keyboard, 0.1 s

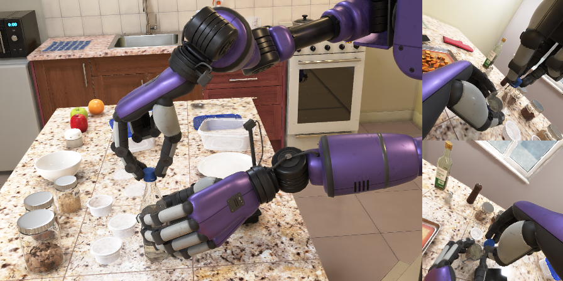R -160 495 971, 0 100 0, -99 0 11, 20, tips 27 59 216, 41 105 218, 11 107 218, -17 71 104, -37 71 94. L -157 614 969, -85 38 37, 40 0 92, 58, tips 26 -40 217, 37 -124 219, 7 -124 219, -22 -119 213, -48 -123 191. Camera 740, -2 41 91, 100 4 0

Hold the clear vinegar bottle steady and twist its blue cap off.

R> w1 q7 x15 index 0 -1 -1 ring 0 0 -2 little 0 0 -1 L> x15
